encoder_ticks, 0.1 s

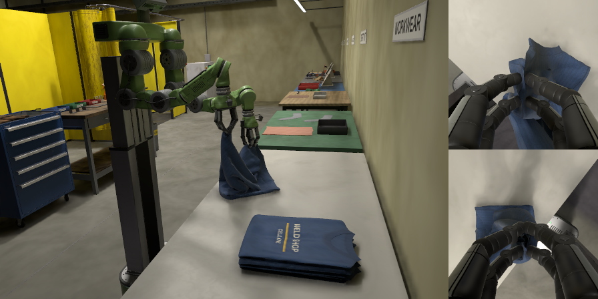R joints 4 -20 94 47 107 163 -109, 492 -226 1129, 6 0 -100, -84 -53 -5, 0, tips 18 -3 147, 18 6 148, -18 10 146, -18 -6 147. L joints -18 -1 55 52 132 130 -69, 532 54 985, 5 0 -100, 77 -64 4, 1, tips 18 8 146, 18 -9 146, -18 -8 147, -18 10 146. Torso joints 837. Base. Camera 871 -1580 1448, -27 92 -28, 96 27 -5
2095,1826,3112,2588,3270,3898,806,0,18,-3,147,18,6,148,-18,10,146,-18,-6,147,1842,2041,2675,2636,3554,3525,1264,1,18,8,146,18,-9,146,-18,-8,147,-18,10,146,837,0,0,2048

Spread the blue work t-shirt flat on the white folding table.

2110,1795,3093,2659,3276,3893,842,0,18,23,130,18,-32,121,-18,-23,125,-18,29,123,1868,1980,2744,2677,3515,3579,1252,0,18,-16,132,18,24,125,-18,27,123,-18,-26,124,837,0,0,2048
